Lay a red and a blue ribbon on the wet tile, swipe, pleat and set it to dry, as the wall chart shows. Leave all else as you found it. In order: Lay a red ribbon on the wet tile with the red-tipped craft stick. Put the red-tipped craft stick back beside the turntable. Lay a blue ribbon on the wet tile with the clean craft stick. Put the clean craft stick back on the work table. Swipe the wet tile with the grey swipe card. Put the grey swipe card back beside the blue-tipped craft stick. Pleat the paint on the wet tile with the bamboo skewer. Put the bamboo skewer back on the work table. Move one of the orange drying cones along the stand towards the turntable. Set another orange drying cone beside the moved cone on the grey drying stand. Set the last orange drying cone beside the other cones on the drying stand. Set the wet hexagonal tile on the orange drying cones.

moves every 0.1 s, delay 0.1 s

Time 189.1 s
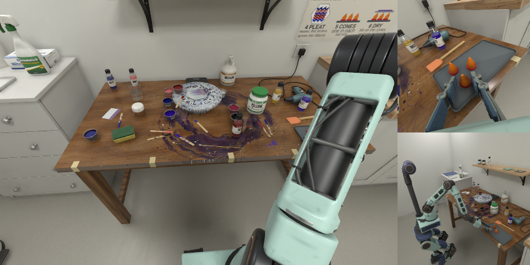C545 R633646384536557574590500456039e564532316 E496545

hold
R500497500
R499493499
R499488498
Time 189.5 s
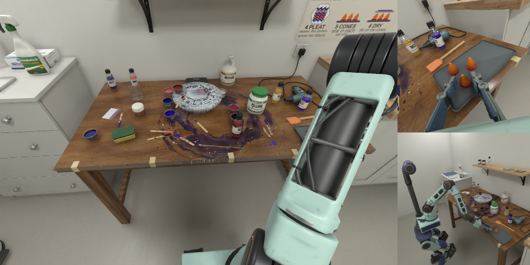C545 R633646384536557574590500456039e564531316 E496545

R500484499
R500477500e496484483
R499471500500500500540
R497466502500499500540
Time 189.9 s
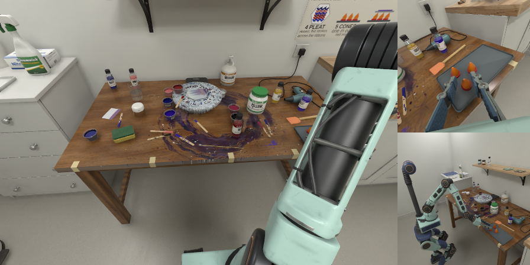C545 R633638384536557574590500456039e562526311 E496545

R492467506500497500540
R483468511500494500540
R473473515499492500540
R462481522499488500540
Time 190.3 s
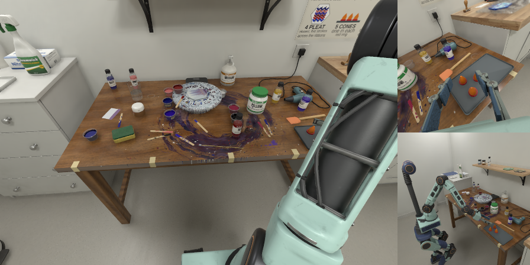C545 R629624386533557575592500460073e557518302 E496545

R454489526500485500540
R449494528500484501527
R446495529500484501500
R446495530500483500500
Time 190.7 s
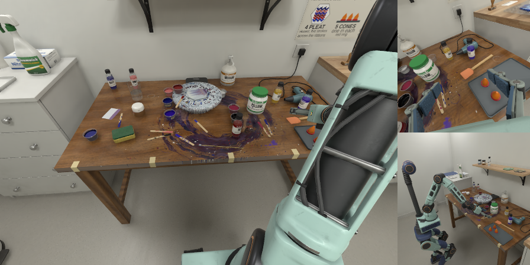C545 R610618397517558580598500479128e553515298 E496545

R447495530500483500500
R447496529500483500500
R445496529500483500500
R446496528500483501500
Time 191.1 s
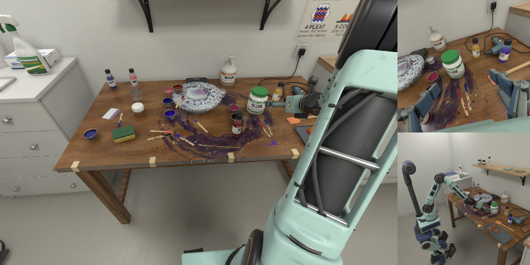C545 R586616410496558581600499505128e550515301 E496545

R446496529500483501500
R446495529500483500500
R446495529500483500500
R447495528500483500500
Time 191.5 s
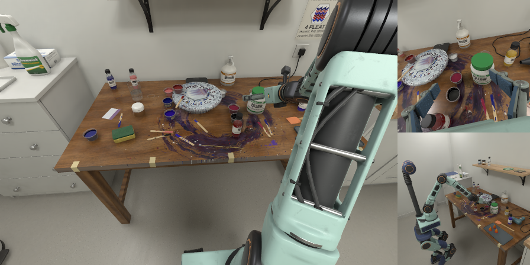C545 R561614422475558577595500530128e548518307 E496545

R446496528500483500500
R446495528500484500500
R446495529500484500500
R446496529500483500500
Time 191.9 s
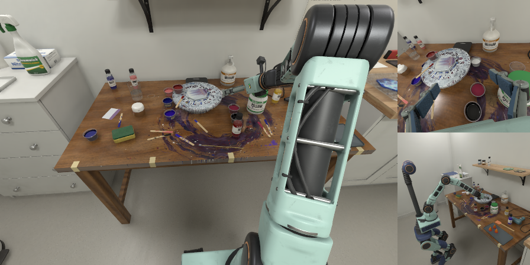C545 R538611435457559568584500554128e544524316 E496545

R449498527500484500500
R454505523500486500500
R462512519501489500500
R474518514501492501500
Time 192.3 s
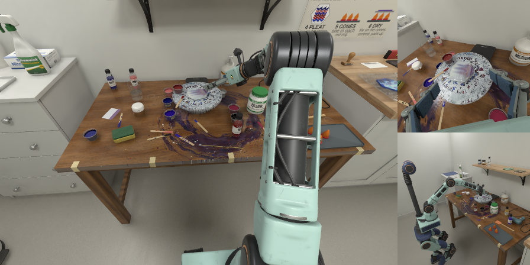C545 R515611446442560555569500572128e540536328 E496545

R483520510501495501500
R493518505
R498513501
R501507500
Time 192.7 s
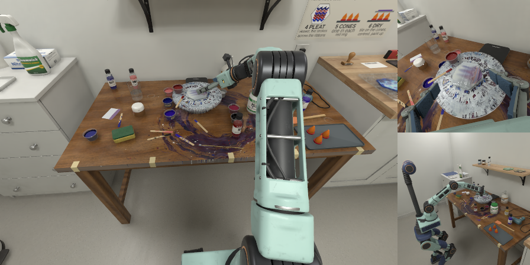C545 R507620451437559550562500578128e538545335 E496545

R501503500500500500500
hold
hold
R497502503
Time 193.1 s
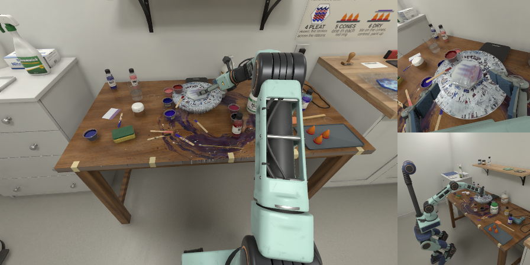C545 R507621451437559550562500578128e539546336 E496545

R492505507
R485510513
R480512517
R477514519500501500500
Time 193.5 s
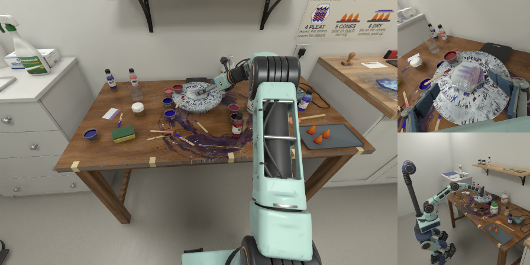C545 R504623454437559550562500578128e537549338 E496545

R478514519
R483514514
R489514509
R495511504
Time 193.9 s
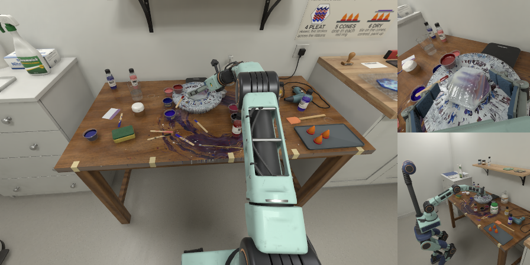C545 R495630461437560550563500578128e532560343 E496545

R499507501
R500503500
hold
hold
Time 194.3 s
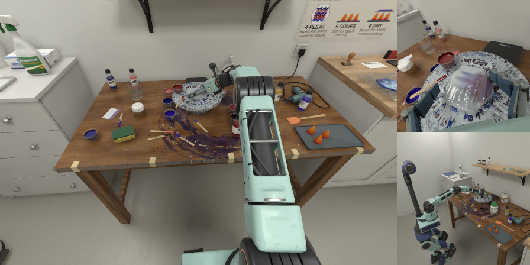C545 R493633463437559551563500578128e532563344 E496545

R500501500
R500502500
R500503500
hold
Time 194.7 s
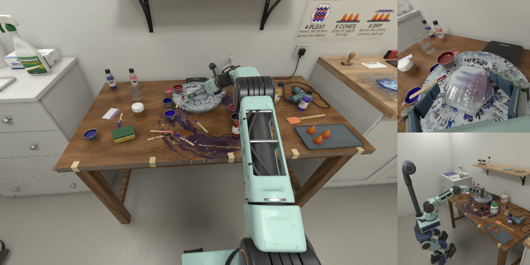C545 R493634463437559551563500578128e532563344 E496545

R501502500
R501503500
R500503500
R500503500
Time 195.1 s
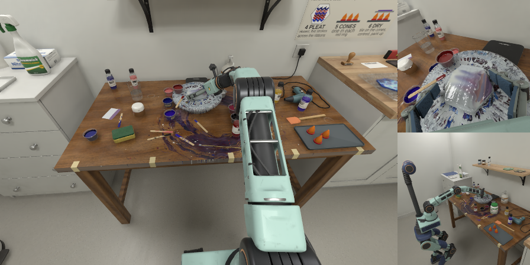C545 R494635463437559551563500578128e532564344 E496545

R500502500
R500502500
R500502500
R500504500
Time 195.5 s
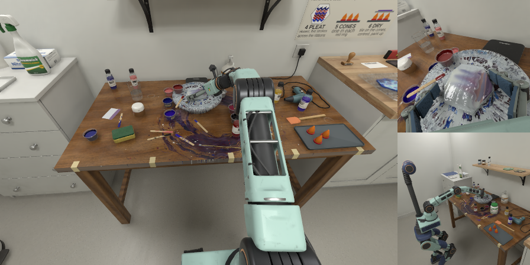C545 R494636463437559551563500578128e532564345 E496545

R500500500
R500500500
hold
hold
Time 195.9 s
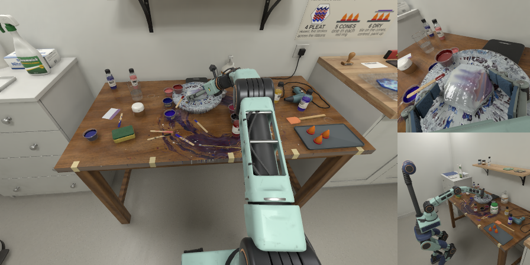C545 R494636463437559551563500577128e532564345 E496545

hold
hold
R501499499
R503497497500500500478
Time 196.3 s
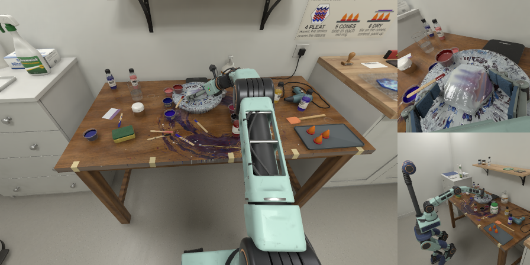C545 R494636463437559551563500578128e532564345 E496545

hold
hold
hold
hold
